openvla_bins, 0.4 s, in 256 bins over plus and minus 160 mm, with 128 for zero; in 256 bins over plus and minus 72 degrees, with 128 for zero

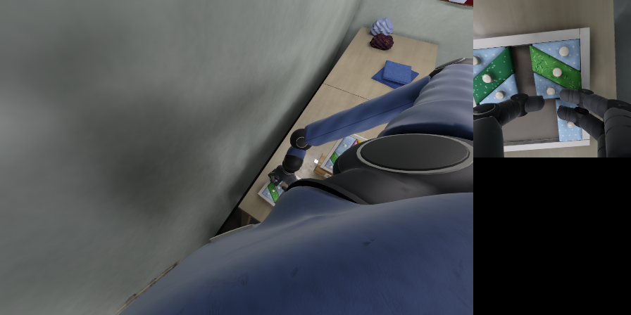R 238 154 958, 0 53 85, -65 -64 40, 20, tips 0 -23 158, 15 20 160, -15 19 159. Base. Head -30 58. Camera 929, 0 -53 -85

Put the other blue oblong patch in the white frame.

161 74 136 128 124 123 34 128 128 128 128 128 128 128 128 128 128 128 128 128 128
